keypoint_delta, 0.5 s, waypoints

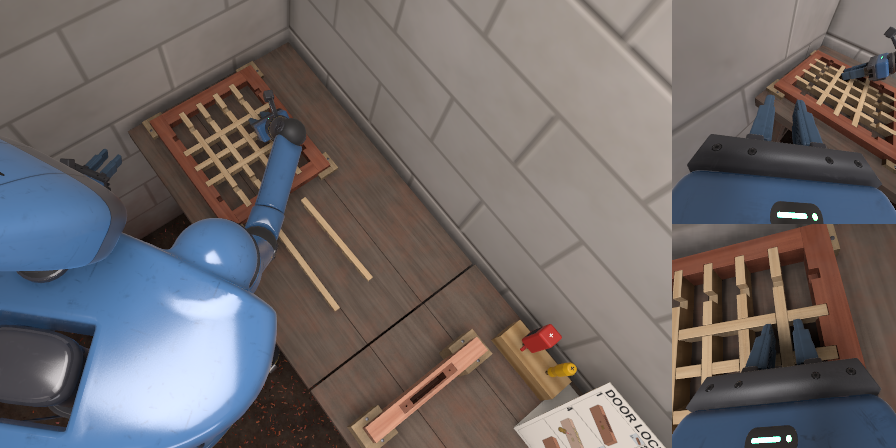R -98 1452 840, -43 71 56, 80 0 60, 28. L -454 1335 644, 35 36 86, 92 0 -38, 28. Base. Camera 1482, 8 94 34, 100 -9 0

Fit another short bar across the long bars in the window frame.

R500480500500500500500500500 L500501506511506489513506495 B500500500
